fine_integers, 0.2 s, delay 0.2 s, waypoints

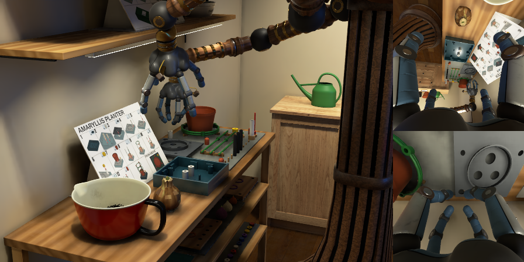R 792 -25 127, 10 2 -99, 60 80 8, 42, tips 0 -31 179, 31 0 179, 0 31 179, -31 0 179. L 405 560 399, 13 -37 -92, 46 85 -28, 195, tips 0 110 179, 110 0 179, 0 -110 179, -110 0 179. Base. Camera -483 1939 775, 48 -83 -29, -86 -50 0
79176,-2536,12682,9650,28906,742,4217,0,-3090,17904,3081,17,17864,-26,3087,17901,-3076,-6,17880,40459,56006,39902,6463,28105,-5013,19540,0,10962,17877,10994,-12,17930,-3,-10954,17904,-10991,-6,17905,0,0,0

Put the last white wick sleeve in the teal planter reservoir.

83827,-8010,9094,9571,28663,917,4216,0,-3090,17923,3059,17,17925,-26,3038,17898,-3138,-6,17838,40436,56033,39849,6411,28156,-5014,19540,0,10889,17929,10984,-12,17938,-2,-10947,17911,-10981,-6,17913,46,3,-2
